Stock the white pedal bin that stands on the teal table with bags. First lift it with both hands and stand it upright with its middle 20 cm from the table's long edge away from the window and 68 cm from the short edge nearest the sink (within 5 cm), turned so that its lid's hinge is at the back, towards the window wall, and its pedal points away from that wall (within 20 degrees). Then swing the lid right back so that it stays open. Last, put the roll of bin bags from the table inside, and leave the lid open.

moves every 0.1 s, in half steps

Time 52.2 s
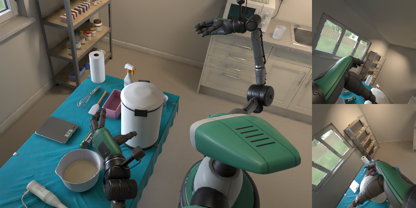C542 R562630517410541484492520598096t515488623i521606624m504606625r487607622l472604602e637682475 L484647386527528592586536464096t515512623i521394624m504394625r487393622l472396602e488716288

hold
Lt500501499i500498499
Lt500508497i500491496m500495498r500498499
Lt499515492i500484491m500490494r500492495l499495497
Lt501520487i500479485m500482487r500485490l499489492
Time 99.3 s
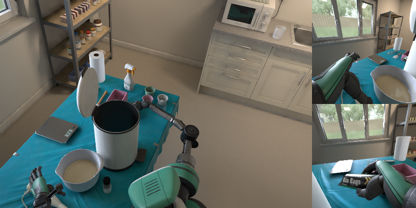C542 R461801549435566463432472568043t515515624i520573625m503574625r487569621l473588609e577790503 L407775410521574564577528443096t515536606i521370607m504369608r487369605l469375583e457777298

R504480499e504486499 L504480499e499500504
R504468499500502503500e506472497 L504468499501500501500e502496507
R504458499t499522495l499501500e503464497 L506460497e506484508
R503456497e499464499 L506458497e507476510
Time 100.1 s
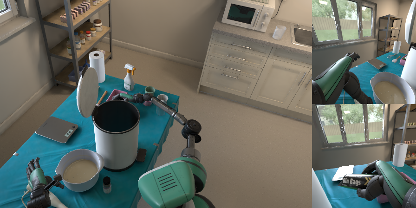C542 R461784548434565463433471568043t514515624i520572625m503574625r487569621l472590609e578778503 L408758410520574564577529443096t515536606i521370607m504369608r487369605l469375583e459769302

R501462501e496468496 L501462499e511468508
R501456499e496464496 L501458499501500501500e511462508
R501460499e496464496 L501462499e513464507
R501458499e493464496 L500460500e513462510
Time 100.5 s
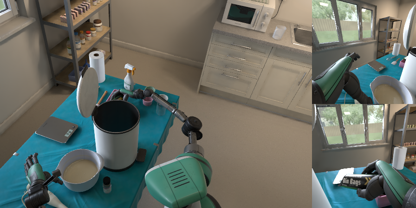C542 R462774549434565463433471568043t514515624i520572625m503574625r487569621l472590609e577770502 L408748410520574565577530443096t515536606i521370607m504369608r487369605l469375583e461761304

R500456500t501523496i500489498l500499500e493462493 L500458500e513458513
R500454500e493460493 L500456500e513456513
R501454499e493460493 L500456497e513458513
R501454499t502523496l500499500e493460493 L499456499e513458513
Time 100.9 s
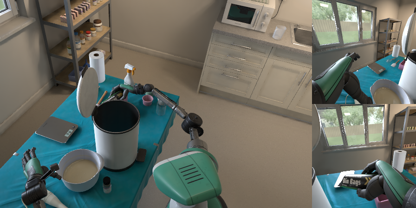C542 R462766549434565463433471569043t514515624i521572625m503574625r487569621l472588609e575762500 L408740410520574565577529443096t515536606i521370607m504369608r487369605l469375583e464752306

R500454500e490460493 L500456500e513458513
R500454500501500499500e490460493 L500456500e513458513
R500458497e493460493 L500458500e511458511
R501458499e493462493 L500462500e510460513
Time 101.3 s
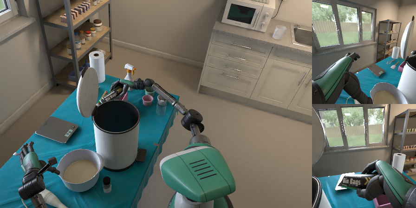C542 R461756548434566463433471568043t514515624i521572625m503574625r487569621l472587609e573754499 L408730410520574565577529443096t515536606i521370607m504369608r487369605l469375583e467743309

R500456500e490462493 L499460499e510462513
R500458500e490462493 L500462500500498500500e510462513
R500458500e490462493 L501458499e510460513
R500458500e491462492 L501458499e511460514
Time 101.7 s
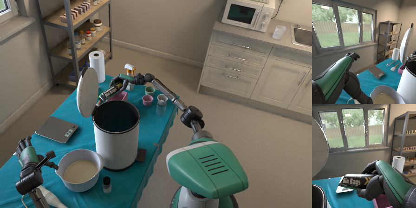C542 R461748549434566463433471568043t514515624i521572625m503574625r487569621l472587609e571746497 L407722410520573565577529443096t515536606i521370607m504369608r487369605l469375583e469734312

R501458499500500500500e490460490 L499460499499500499500e510460515
R500456497e489458492 L500460500e510458515
R500454500e489458492 L500458500e510460515
R499458499e487460490 L500458500e510462515
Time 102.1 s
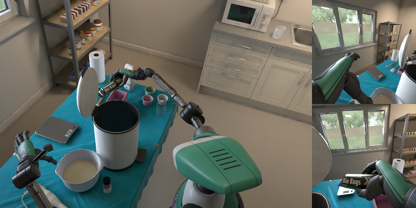C542 R461738549434566463433471568043t514515624i521572625m503574625r487569621l472587609e569737495 L407712410521574564577528443096t515536606i521370607m504369608r487369605l469375583e471725315

R500460500e487462490 L499462499e510462515
R500468500e490462490 L500468500e510466513
R500474500e491470492 L499478499e507476513
R500484500499500499500e490484493 L500484500e504488513
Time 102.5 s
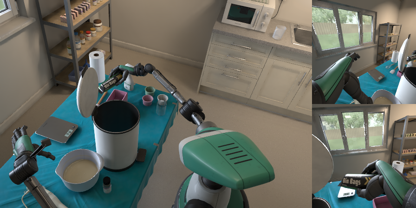C542 R461732549434566463433471568043t514515624i521572625m503574625r487569621l472587609e567729493 L407706410521574564577528443096t515536606i521370607m504369608r487369605l469375583e474718318

Re490498496 L497496500e502500510
Le499502507
hold
L504494499500500500500
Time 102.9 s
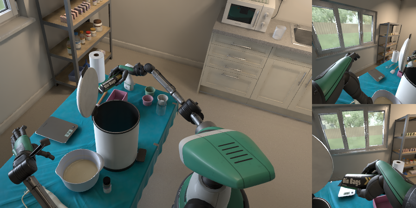C542 R461733549435566463433472569043t514515624i521572625m503574625r487569621l472587609e566729492 L406707410521574564577528443096t515536606i521370607m504369608r487369605l469375583e474719320

L504494499
hold
Re507492504
Re514482508
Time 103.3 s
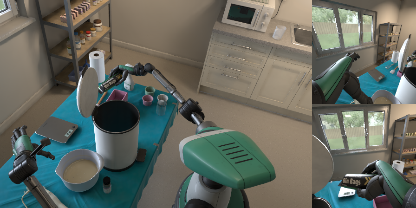C542 R461732549435566463433472568043t514515624i521572625m503574625r487569621l472587609e566729493 L407706410521574564577528443096t515536606i521370607m504369608r487369605l469375583e474719320

Re519474510
Re517474508
Re516474507
Re514474505
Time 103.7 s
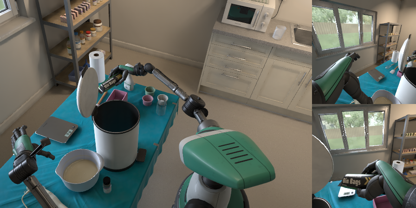C542 R461732549435566463433472568043t514515624i521572625m503574625r487569621l472587609e570723495 L407706410521574564577528443096t515536606i521370607m504369608r487369605l469375583e474719320

R503496500e511474506
R503498500e510478504
Re507478504
Re504476504
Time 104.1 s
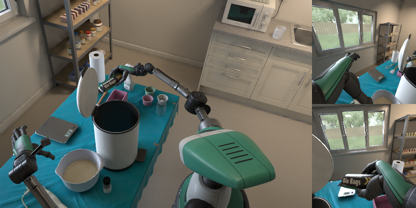C542 R461732549435566463432472568043t514515624i521572625m503574625r487569621l472587609e572718496 L407706410521574564577528443096t515536606i521370607m504369608r487369605l469375583e474719320

Re506474503
R503498500e507474501
Re506476500
hold
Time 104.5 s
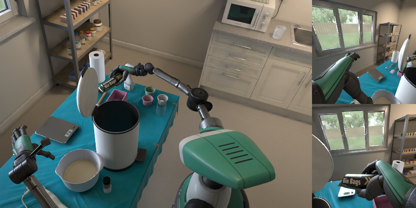C542 R461732549435566463432472568043t514515624i521572625m503574625r487569621l472587609e573713496 L407706410521574564577528443096t515536606i521370607m504369608r487369605l469375583e474719320

Re500480500
Rt502523496i500488497m501493498l501499500e500476500
Re501476499
Re497480500
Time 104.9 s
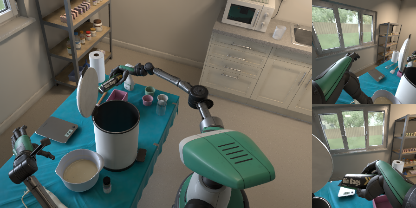C542 R461733549435566463432472568043t515515624i521572625m504574625r487569621l473586609e573709496 L407706410521574564577528443096t515536606i521370607m504369608r487369605l469375583e474719320

Re499478499
R503498500
hold
hold
hold
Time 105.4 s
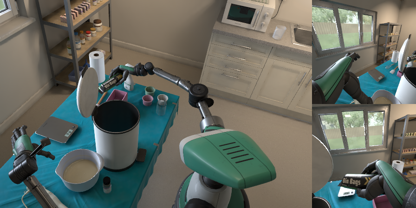C542 R461732549435566463432472568043t515515624i521572625m504574625r488569621l473586609e572706496 L407706410521574564577528443096t515536606i521370607m504369608r487369605l469375583e474718320

R517486486500498492500
R535474473501494482500
R548466460502490475500
R550466448504488470500e544482501
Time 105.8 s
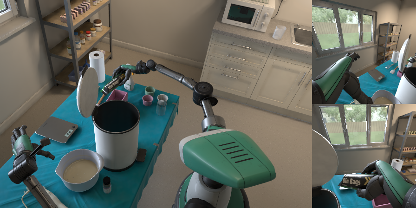C542 R466729545442572462428478566043t515515624i521572625m504574625r488569621l473586609e579702496 L406706410521574564577528443096t515536606i521370607m504369608r487369605l469375583e474718320

R544470432504484470500
R534478416502480469500
R523492408502480472500
R513504406504480473500
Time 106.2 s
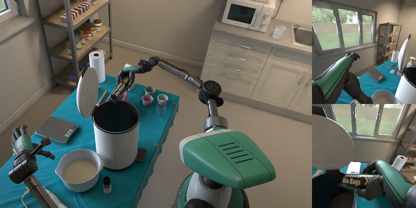C542 R475725527466584458417494555043t515515624i521572625m504574625r488569621l473586609e586701496 L407706410521574564577528443096t515536606i521370607m504369608r487369605l469375583e474718320

R507516415505484474500
R502524426507486476500
R502534435507488476500
R501538439507488476500
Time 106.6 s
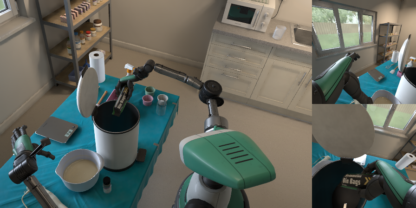C542 R477731511487591460412508547043t515515624i521572625m504574625r488569621l473586609e586700496 L407706410521574564577528443096t515536606i521370607m504369608r487369605l469375583e474718320

R499542443508490477500e484482496
R498546448508492477500e479484496
R499550455507492479500
R498558462507492479500
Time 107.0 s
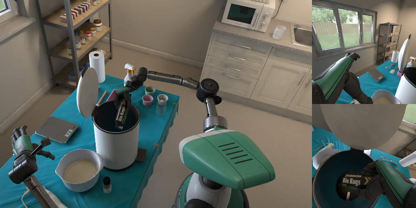C542 R477742500505594465411520542043t515515624i521572625m504574625r488569621l473586609e581697495 L407706410521574564577528443096t515536606i521370607m504369608r487369605l469375583e474719320

R497564472505494480500
R498568479505496480500
R498568487504498482500
R497568492504498484500
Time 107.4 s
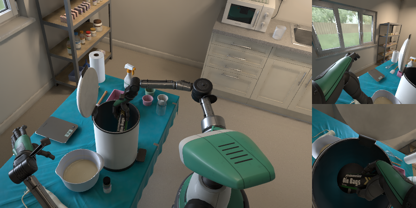C542 R477756496520593469414532540043t515515624i521572625m504574625r488569621l473586609e574697495 L407706410521574564577528443096t515536606i521370607m504369608r487369605l469375583e474719320

R496570496504498484500e466520498
R497570497504498484500e463526498
R497572500504500484500e463522495
R496570501503500486500e460518492
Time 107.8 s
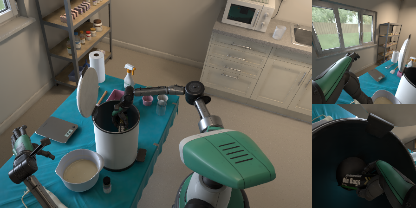C542 R477772495531591472418541540043t515515624i521572625m504574625r488569621l473586609e566702494 L407706410521574564577528443096t515536606i521370607m504369608r487369605l469375583e474718320

R496570501503500486500e459516488
R497570503503500486500e455516486
R497570503504498487500
R499570501504498487500
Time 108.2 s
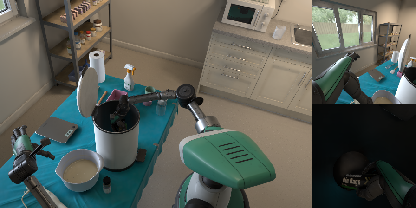C542 R476786496540588473422548540043t515515624i521572625m504574625r488569621l473586609e556706491 L407706410521574564577528443096t515536606i521370607m504369608r487369605l469375583e474718320

R497566503504500487500
R497560503504500487500
R497548503501500490500
R499536501501500493500
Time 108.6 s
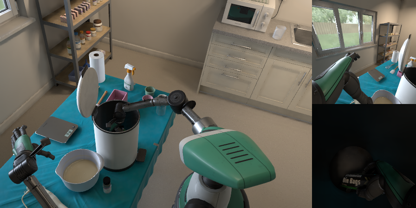C542 R476800496549584475427555540043t515515624i521572625m504574625r488569621l473586609e547713487 L407706410521574564577528443096t515536606i521370607m504369608r487369605l469375583e474718320

R500518500
R500504500
hold
hold
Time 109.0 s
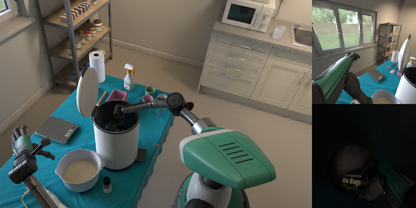C542 R476804496550583475428556541043t515515624i521572625m504574625r488569622l473586609e546714486 L407706410521574564577528443096t515536606i521370607m504369608r487369605l469375583e474718320

R500500500t501517497i499491498m500494498r500498500
Rt500506500i500497500m500498500r500499500
Rt500499500i500501500m500501500r500501500l500501500
R501500499i500501500m500501500l500502500
Rt501499500i500502500m500502500r500502500l501501500
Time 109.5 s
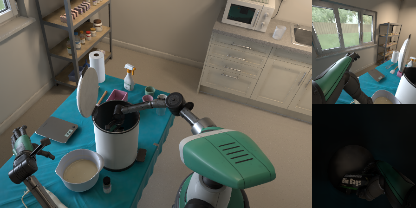C542 R476804496550583475428556541047t514513624i521574625m504576626r487571622l473588609e546714486 L407706410521574564577528443096t515536606i521370607m504369608r487369605l469375583e474718320

Rt501498500i500502500m500502500r500502500
Rt501495500i500507500m500506500r500507499l500502499
Rt500491500i500513500m500511500r500517499l500506498
Ri500512500m500511500r500516499l500507498
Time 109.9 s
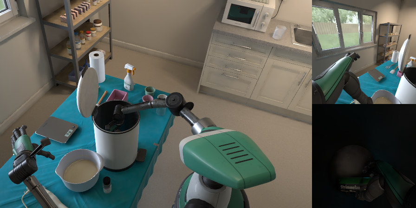C542 R476804496550583475428556541063t515506625i521584626m504585626r487585622l473593608e546714486 L407706410521574564577528443096t515536606i521370607m504369608r487369605l469375583e474718320

Rt500496500r500513499l500505498
Ri500503500l499502499
Rr500502500l499501500
R500496500r500498501l499501500
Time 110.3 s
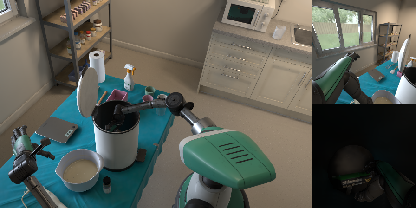C542 R476804496550583476428556541070t515504625i521589626m504589626r487593621l473594608e546714486 L407706410521574564577528443096t515536606i521370607m504369608r487369605l469375583e474718320

R501482499500500503500r500497501l500499500
R501466499499500507500l500497501e517472511
R504450499499500510500r500498500e529466517
R504438496497500511500r500499500
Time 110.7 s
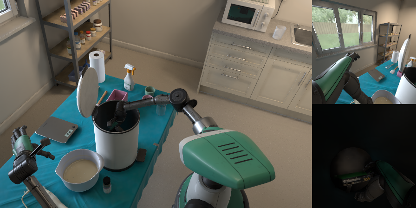C542 R476796496546585475425552540070t515504625i521589626m504590626r488590622l473589609e550710488 L407706410521574564577528443096t515536606i521370607m504369608r487369605l469375583e474719320

R504424496497500514500
R506416497496500516500
R504412496495502517500
R504412496496502518500
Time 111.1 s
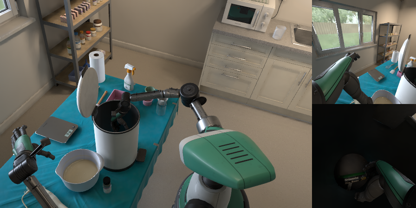C542 R477778495534590473419543540070t515504625i521589626m504590626r488590622l473589609e561704493 L407706410521574564577528443096t515536606i521370607m504369608r487369605l469375583e474718320

R506410497496500518500e551474511
R506410500495500517500
R504410501495502517500
R503410506496502518500
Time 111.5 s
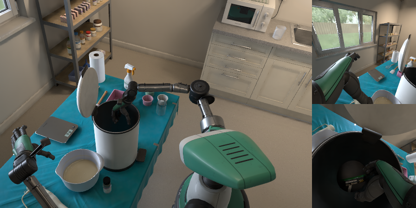C542 R477761495523593470415534540070t515504625i521589626m504590626r488590622l473589609e572700495 L407706410521574564577528443096t515536606i521370607m504369608r487369605l469375583e474718320

R504412513495504520500
R505414521492504523500
R505418535492506526500
R505424547492508526500
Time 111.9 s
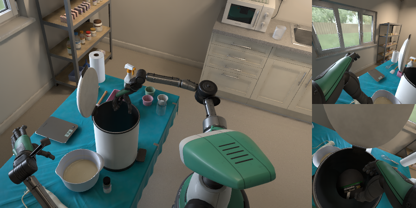C542 R477743500506594466411521541070t515504625i521589626m504590626r488590622l473589609e581700496 L407706410521574564577528443096t515536606i521370607m504369608r487369605l469375583e474718320

R504434557490510527500
R501442565489510528500
R501452568489510526500
R501462565492512523500
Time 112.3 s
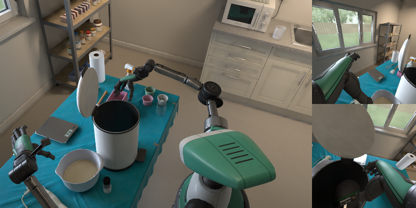C542 R477729515483589459412505548070t515504625i521589626m504590626r488590622l473589609e586702496 L407706410521574564577528443096t515536606i521370607m504369608r487369605l469375583e474718320

R498472557493510518500e504496499
R498480545496508516500
R498490525
R500498508500502503500
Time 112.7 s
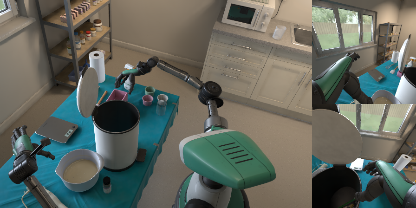C542 R476725523473586457414499552070t515504625i521589626m504590626r488590622l473589609e586702496 L407706410521574564577528443096t515536606i521370607m504369608r487369605l469375583e474718320

hold
hold
hold
hold
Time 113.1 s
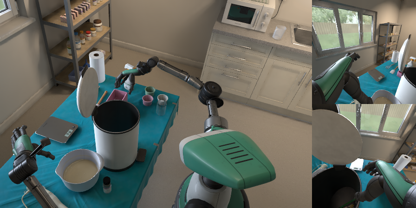C542 R476725522473586458414498552070t515504625i521589626m504590626r488590622l473589609e586702496 L407706410521574564577528443096t515536606i521370607m504369608r487369605l469375583e474718320

hold
hold
hold
hold
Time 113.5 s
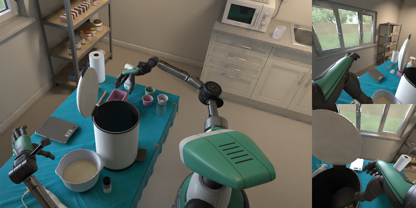C542 R476725522473586458414498552070t515504625i521589626m504590626r488590622l473589609e586702496 L407706410521574564577528443096t515536606i521370607m504369608r487369605l469375583e474718320

done
